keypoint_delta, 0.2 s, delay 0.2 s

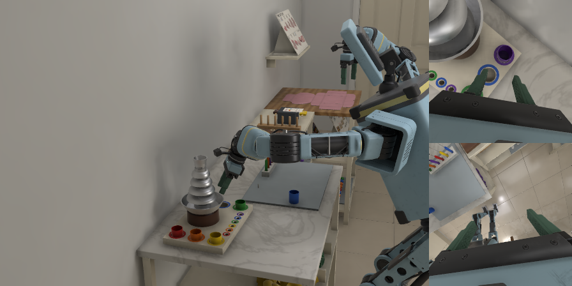R 591 480 2138, 0 100 -1, 58 1 81, 110. L -2 789 1691, -45 89 -3, -8 -1 100, 54. Base. Camera 1676, -1 34 94, 100 4 0

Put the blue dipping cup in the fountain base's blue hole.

R500500500 L589488507512509492523508493 B500500500
